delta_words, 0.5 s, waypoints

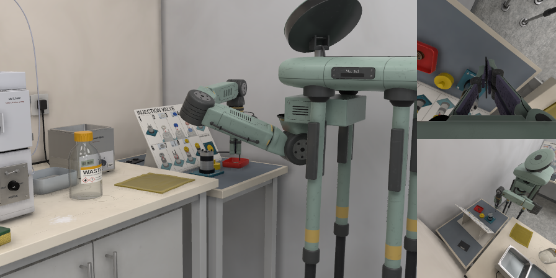R 106 364 1923, 0 100 0, -3 0 -100, 3. Base. Camera 477, 0 16 99, 100 0 0

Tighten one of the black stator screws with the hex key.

R left 28 up 33 away 12 ccw 56 close 3 B500500500
